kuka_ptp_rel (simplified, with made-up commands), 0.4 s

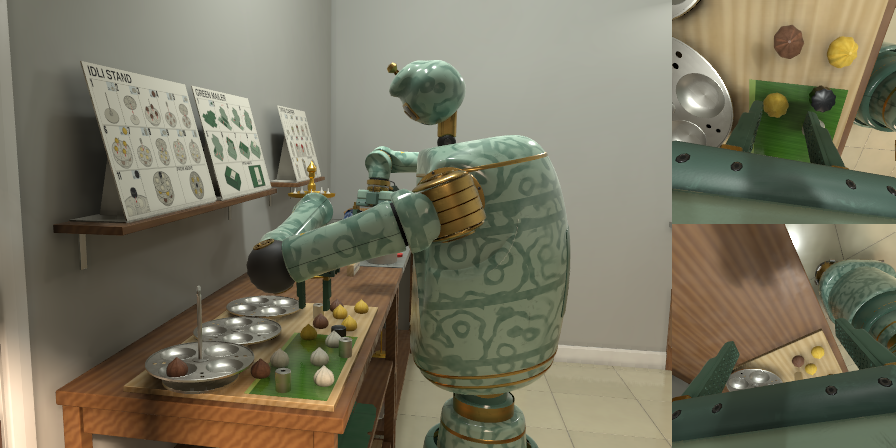R joints 81 111 -66 124 -105 103 88, 304 -463 193, 6 17 -98, -96 27 -1, 110. L joints 79 9 -79 109 115 -125 43, 378 -33 90, -1 -6 -100, -99 11 0, 47. Torso joints 270. Base. Camera 73 1203 448, 20 -97 -14, -98 -20 1

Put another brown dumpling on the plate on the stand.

R: PTP_REL {A1 -0.05, A2 -0.13, A3 -0.13, A4 0.03, A5 -0.09, A6 -0.13, A7 0.18}
L: PTP_REL {A1 -1.68, A2 -11.72, A3 -2.53, A4 -12.18, A5 -4.68, A6 0.65, A7 -0.64}
SET_torso({t1 0.9})
